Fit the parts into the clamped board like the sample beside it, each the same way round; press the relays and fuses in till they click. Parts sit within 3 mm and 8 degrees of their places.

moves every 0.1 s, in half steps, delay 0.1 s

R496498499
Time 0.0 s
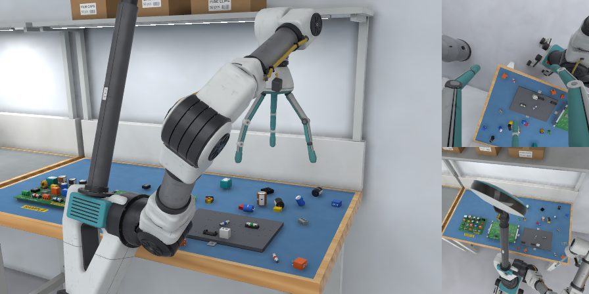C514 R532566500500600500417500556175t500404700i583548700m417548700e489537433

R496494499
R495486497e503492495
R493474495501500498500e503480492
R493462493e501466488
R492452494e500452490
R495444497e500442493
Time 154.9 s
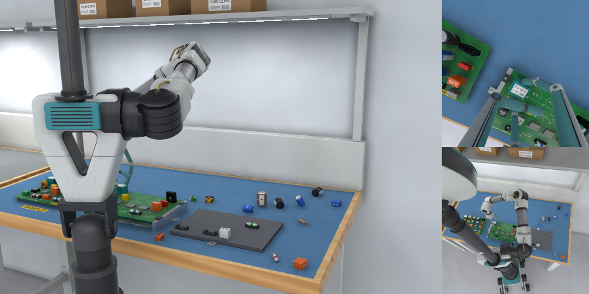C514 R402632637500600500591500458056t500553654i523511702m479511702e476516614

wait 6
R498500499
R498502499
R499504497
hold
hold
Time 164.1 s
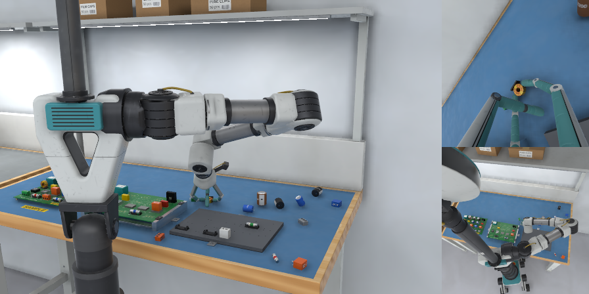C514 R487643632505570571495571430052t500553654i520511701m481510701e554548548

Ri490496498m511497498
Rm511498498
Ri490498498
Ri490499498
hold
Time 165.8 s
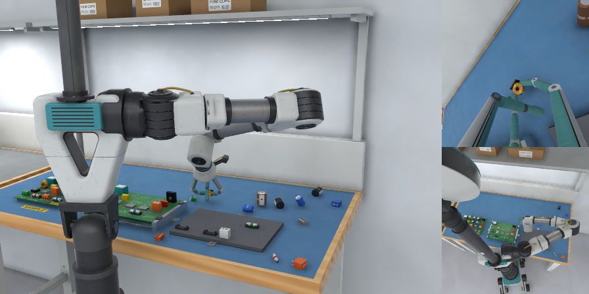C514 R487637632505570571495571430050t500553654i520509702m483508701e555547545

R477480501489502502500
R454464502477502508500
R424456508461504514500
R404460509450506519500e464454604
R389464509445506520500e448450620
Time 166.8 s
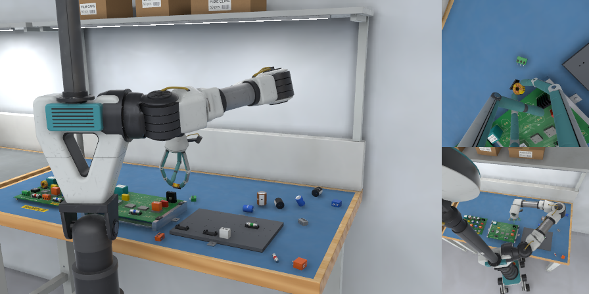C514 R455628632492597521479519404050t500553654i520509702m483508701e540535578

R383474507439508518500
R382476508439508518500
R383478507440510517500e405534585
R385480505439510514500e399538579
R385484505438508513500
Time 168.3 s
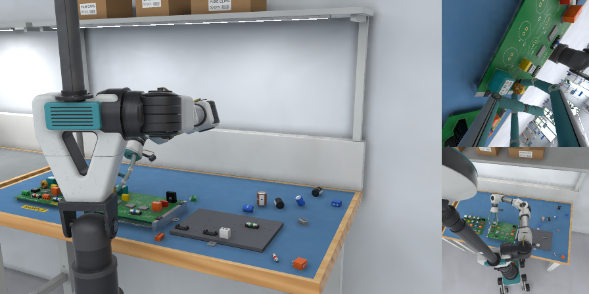C514 R400633629469568433473426438050t500553654i520509702m483508701e484563615

hold
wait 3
R499496497503500499500
R499496497508500496500
R499494497512500494500
R499494497515498493500
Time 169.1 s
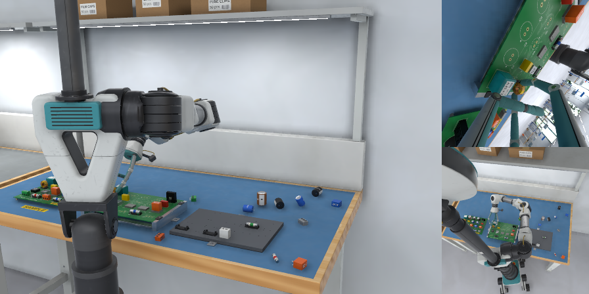C514 R401633629470569434472428437050t500553654i520509702m483508701e485562615

hold
R498500499507500497500
R498502499
R497504498
R496504495
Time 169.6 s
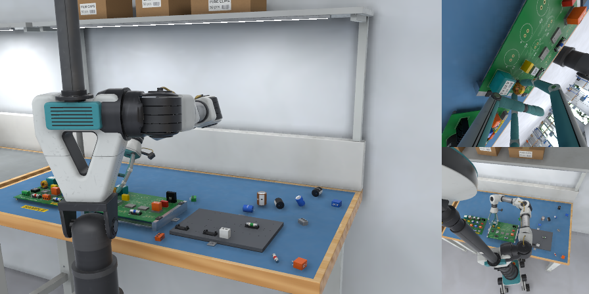C514 R401634630472574439470433432050t500553654i520509702m483508701e486559615

R495504494
R496504495
R497504498
R498506499
R498504499
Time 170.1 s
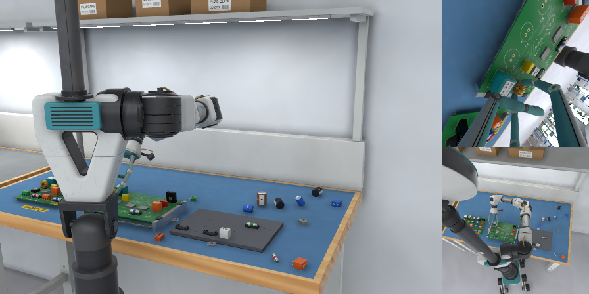C514 R401634629472574439470433432050t500553654i520510702m483508701e486560615

hold
hold
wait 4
R498500499
R498496499
R498494499
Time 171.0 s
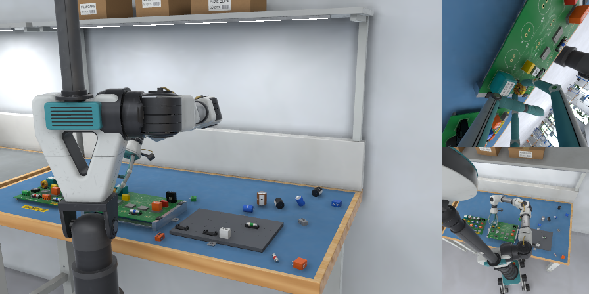C514 R401635629472574439470433432051t500553654i520511702m483509702e486560615

R498494496
R498494496
hold
hold
hold
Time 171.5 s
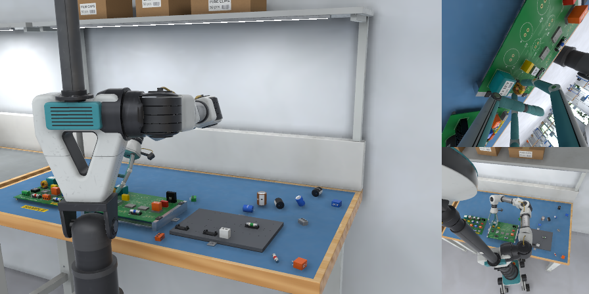C514 R401634629472574439470433432050t500553654i520509702m483508702e486560615

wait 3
R498498499496498499500
R497500501487496501500
R498504503482496502500
R496506502481496504500
R499502502485496504500
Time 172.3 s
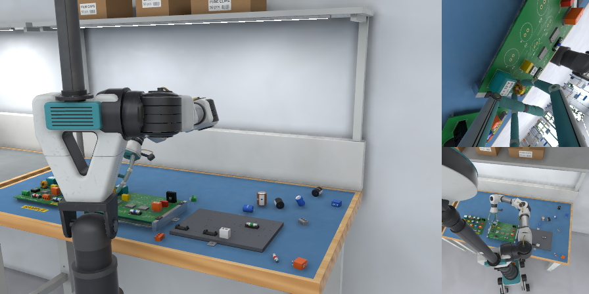C514 R401634629473570434472428436050t500553654i520509702m483508702e483562615

hold
R498498499
R497500498498500499500
R495502497
R495504494
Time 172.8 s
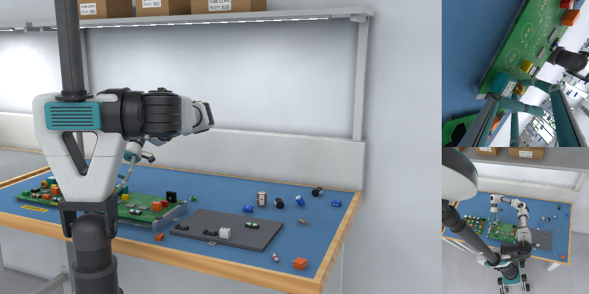C514 R401634629473566430474425440050t500553654i520509702m483508702e479565616

R495504494
R498504496
R498504499
hold
hold
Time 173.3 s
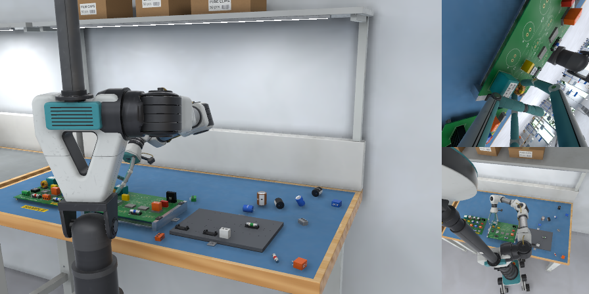C514 R400635629473565430473424440050t500553654i520509702m483507702e479565616

hold
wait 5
R499500497
R499502497
R499504497
R497504498
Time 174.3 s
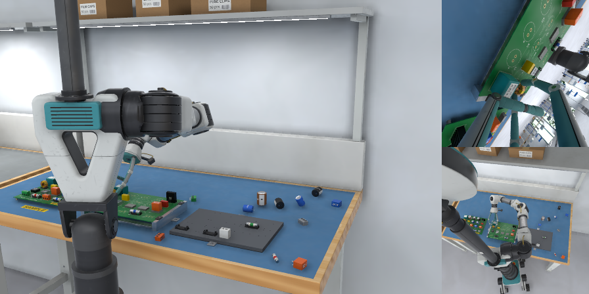C514 R400636629473566430473425440050t500553654i520509702m483508702e479566616

hold
R497500498
hold
hold
hold
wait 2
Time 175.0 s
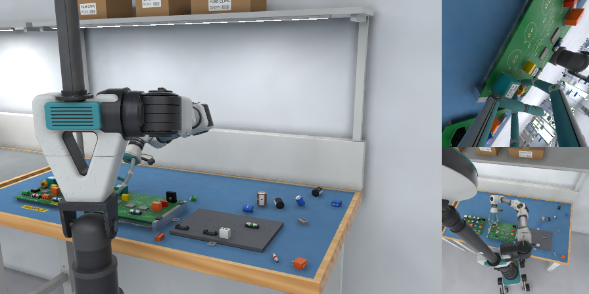C514 R400636629473565429473424440050t500553654i520509702m483508701e478566616

Ri504502500m492504500
Ri505503500m493504499
Ri506504500m493504499
Ri502502500m496503500
Ri499501499m500501500
Ri497500498m501501499
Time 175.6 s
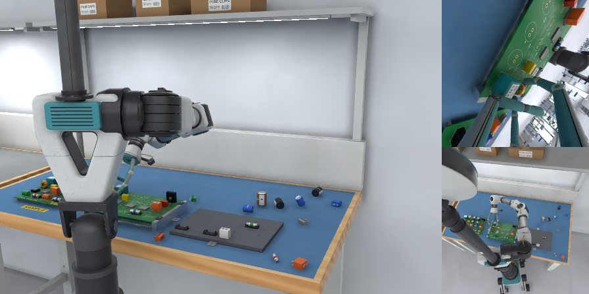C514 R400636629473565430473424440059t500553654i524513701m476513701e478566616

Ri498500498
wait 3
R515472493504496505500
R532448488508492510500
R569440477516486523500
R600452467522480532500e632468465
R623462463527476538500e649476447
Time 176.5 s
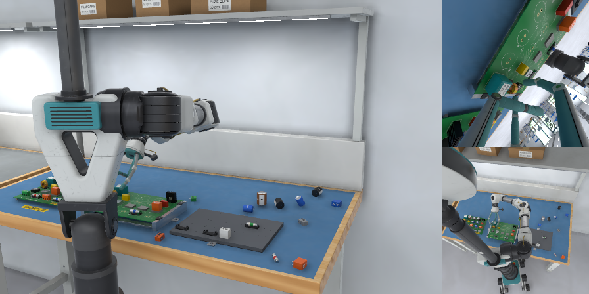C514 R405631628472567431480426436058t500553654i523513700m477513700e486562614

R631468462529472539500e646482433
R629468461529472539500e638486423
R629470461530470538500e630486415
R629476461530470538500e621490406
R631482459533470537500e614494399
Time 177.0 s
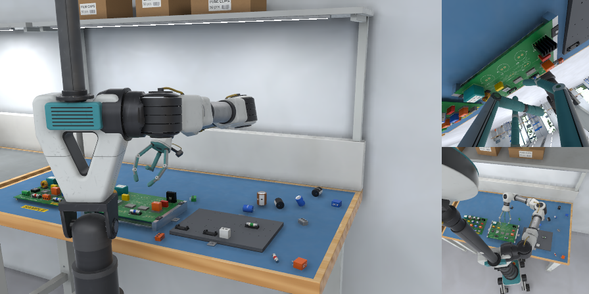C514 R432624621464571440513440421058t500553654i523513700m477513700e518557600

R631492459533470537500e604500392
R631498459532470534500e595498388
R631502459532468534500e583498387
R632502457533468533500e575496384
R632502457536468532500e568496381
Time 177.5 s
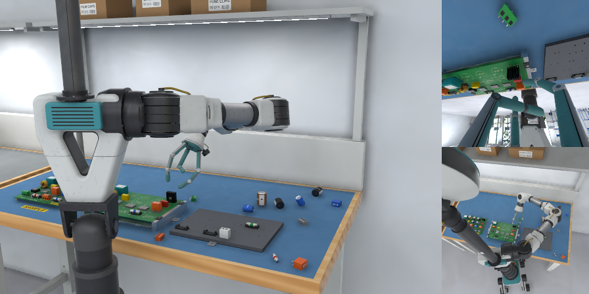C514 R459623614457574449544468416058t500553654i523513700m477513700e540556577

R632504457536468532500e558492385
R632504457537468531500
R631504459537468531500
R630504456538468529500
R630502456539468527500
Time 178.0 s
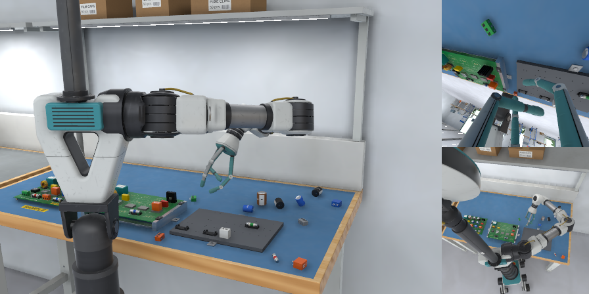C514 R487624606449575458566502425058t500553654i523513700m477513700e553554553

R632504457541468526500
R632504457541468526500
R632504457539468525500
R631504455540468523500
R630506456543470522500
